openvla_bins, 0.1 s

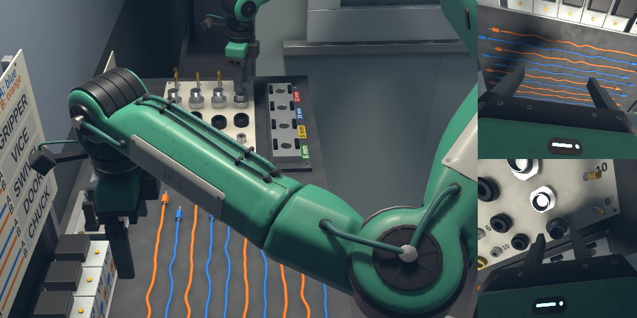R 6 -195 1518, 2 81 59, 26 -57 78, 43. L -144 107 813, 3 81 59, 1 -59 81, 110. Base. Camera 1676, -2 -81 -59

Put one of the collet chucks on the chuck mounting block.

128 129 129 128 128 128 101 128 128 128 128 128 128 255 128 128 128
